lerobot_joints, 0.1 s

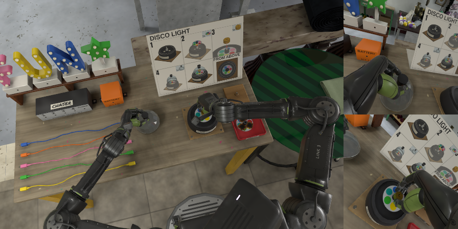R joints 104 32 -103 110 63 -69 77, 505 -57 99, 1 1 -100, 99 17 1, 15, tips 15 30 124, 24 59 126, 7 61 125, -10 43 56, -22 42 51. L joints 66 67 -73 112 56 -30 92, 543 192 93, 22 -76 -61, -96 -28 0, 10, tips 15 -29 124, 15 -63 126, 6 -45 63, -10 -43 56, -22 -42 51. Torso joints 372. Base. Camera 81 135 1084, 41 -5 -91, -21 -98 -4
{"right_j1.pos": 104.2, "right_j2.pos": 31.5, "right_j3.pos": -102.5, "right_j4.pos": 109.8, "right_j5.pos": 62.8, "right_j6.pos": -68.7, "right_j7.pos": 76.6, "right_grip.pos": 16, "right_thumb_x.pos": 14.9, "right_thumb_y.pos": 29.6, "right_thumb_z.pos": 124.3, "right_index_x.pos": 23.8, "right_index_y.pos": 59.1, "right_index_z.pos": 125.6, "right_middle_x.pos": 6.5, "right_middle_y.pos": 60.9, "right_middle_z.pos": 125.0, "right_ring_x.pos": -9.7, "right_ring_y.pos": 43.1, "right_ring_z.pos": 55.9, "right_little_x.pos": -21.9, "right_little_y.pos": 41.7, "right_little_z.pos": 51.1, "left_j1.pos": 65.5, "left_j2.pos": 67.4, "left_j3.pos": -73.3, "left_j4.pos": 111.8, "left_j5.pos": 55.6, "left_j6.pos": -29.9, "left_j7.pos": 92.5, "left_grip.pos": 10, "left_thumb_x.pos": 15.3, "left_thumb_y.pos": -29.3, "left_thumb_z.pos": 123.9, "left_index_x.pos": 15.1, "left_index_y.pos": -63.4, "left_index_z.pos": 125.7, "left_middle_x.pos": 6.5, "left_middle_y.pos": -44.9, "left_middle_z.pos": 62.9, "left_ring_x.pos": -10.1, "left_ring_y.pos": -43.1, "left_ring_z.pos": 55.8, "left_little_x.pos": -22.0, "left_little_y.pos": -42.0, "left_little_z.pos": 51.0, "t1.pos": 371.7, "forward.pos": 0.0, "left.pos": 0.0, "turn_left.pos": 0.0}

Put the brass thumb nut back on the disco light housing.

{"right_j1.pos": 104.6, "right_j2.pos": 23.4, "right_j3.pos": -102.7, "right_j4.pos": 106.0, "right_j5.pos": 63.9, "right_j6.pos": -85.1, "right_j7.pos": 101.2, "right_grip.pos": 1, "right_thumb_x.pos": 17.1, "right_thumb_y.pos": 50.7, "right_thumb_z.pos": 117.3, "right_index_x.pos": 21.4, "right_index_y.pos": 48.4, "right_index_z.pos": 121.7, "right_middle_x.pos": 6.1, "right_middle_y.pos": 51.2, "right_middle_z.pos": 120.9, "right_ring_x.pos": -10.2, "right_ring_y.pos": 42.6, "right_ring_z.pos": 56.0, "right_little_x.pos": -21.3, "right_little_y.pos": 40.9, "right_little_z.pos": 51.8, "left_j1.pos": 65.6, "left_j2.pos": 67.3, "left_j3.pos": -73.3, "left_j4.pos": 111.8, "left_j5.pos": 55.6, "left_j6.pos": -29.9, "left_j7.pos": 92.4, "left_grip.pos": 0, "left_thumb_x.pos": 16.1, "left_thumb_y.pos": -40.2, "left_thumb_z.pos": 121.0, "left_index_x.pos": 17.2, "left_index_y.pos": -52.8, "left_index_z.pos": 122.6, "left_middle_x.pos": 6.4, "left_middle_y.pos": -44.9, "left_middle_z.pos": 63.0, "left_ring_x.pos": -10.2, "left_ring_y.pos": -43.4, "left_ring_z.pos": 55.5, "left_little_x.pos": -21.6, "left_little_y.pos": -42.0, "left_little_z.pos": 51.2, "t1.pos": 371.9, "forward.pos": 0.0, "left.pos": 0.0, "turn_left.pos": 0.0}
